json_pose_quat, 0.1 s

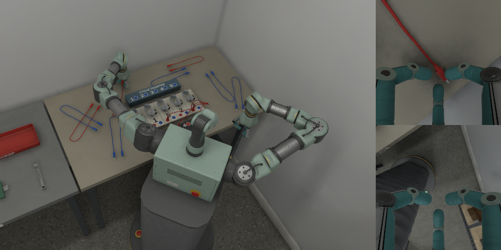R 383 -168 187, 0 0 -100, -13 -99 0, 24, tips 0 -20 132, 17 10 133, -17 10 132. L 545 595 15, 18 7 -98, -39 92 0, 23, tips 0 20 133, 17 -10 133, -17 -10 133. Base. Camera -649 -85 1540, 57 11 -81, 35 -93 11
{"right": {"position": [0.383, -0.168, 0.187], "rotation": [0.000, 0.998, -0.063, 0.002], "gripper": 0.024, "thumb": [0.000, -0.020, 0.132], "index": [0.017, 0.010, 0.133], "middle": [-0.017, 0.010, 0.132]}, "left": {"position": [0.545, 0.595, 0.015], "rotation": [0.094, -0.200, 0.975, 0.019], "gripper": 0.023, "thumb": [0.000, 0.020, 0.133], "index": [0.017, -0.010, 0.133], "middle": [-0.017, -0.010, 0.133]}, "base": [0.000, 0.000, 0.000]}

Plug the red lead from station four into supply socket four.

{"right": {"position": [0.383, -0.168, 0.186], "thumb": [0.000, -0.020, 0.133], "index": [0.018, 0.010, 0.132]}, "left": {"position": [0.545, 0.595, 0.001], "rotation": [0.093, -0.199, 0.975, 0.018], "gripper": 0.018, "thumb": [0.000, 0.015, 0.133], "index": [0.013, -0.008, 0.133], "middle": [-0.013, -0.008, 0.133]}}
